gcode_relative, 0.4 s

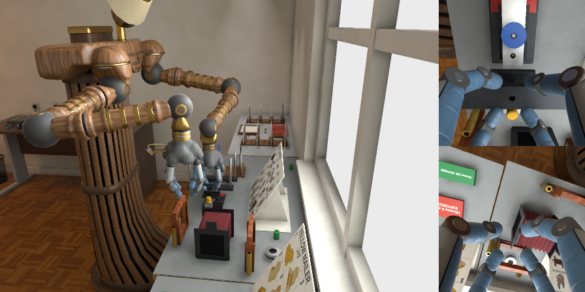R 457 -581 320, 0 0 -100, 46 89 0, 44, tips 0 -32 179, 32 0 179, 0 32 179, -32 0 179. L 471 -185 137, 0 1 -100, 70 71 1, 52, tips 0 37 178, 35 3 177, -3 -35 177, -35 -3 177. Base. Camera 728 -1551 835, -14 93 -34, 99 14 -2

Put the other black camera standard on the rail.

T2 G91 G1 X1.3 Y-0.9 Z-5.1 A-0.6 B-0.3 C-0.4 S37.1
T2 M100 (thumb) -1.0 -1.1 -1.8
